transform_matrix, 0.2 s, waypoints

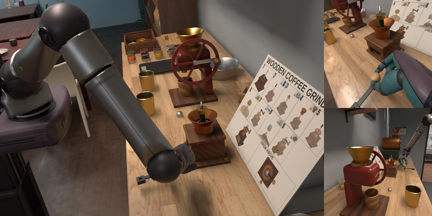R 436 -164 982, -34 59 -73, 86 50 0, 11, tips 14 28 124, 15 62 126, 7 45 63, -10 43 56, -21 39 53. Base. Camera 388 -912 1555, 6 88 -47, 98 -13 -12
matrix: -0.366 0.865 -0.344 0.436 0.630 0.503 0.592 -0.164 0.685 0.000 -0.729 0.982; gripper: 0.011; thumb: 0.014 0.028 0.124; index: 0.015 0.062 0.126; middle: 0.007 0.045 0.063; ring: -0.010 0.043 0.056; little: -0.021 0.039 0.053
base: 0.000 0.000 0.000

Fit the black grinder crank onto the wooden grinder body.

matrix: -0.140 0.981 -0.133 0.456 0.715 0.193 0.672 -0.167 0.685 -0.001 -0.728 1.032; gripper: 0.000; thumb: 0.016 0.044 0.120; index: 0.018 0.047 0.121; ring: -0.010 0.043 0.055; little: -0.020 0.039 0.053
base: 0.000 0.000 0.001
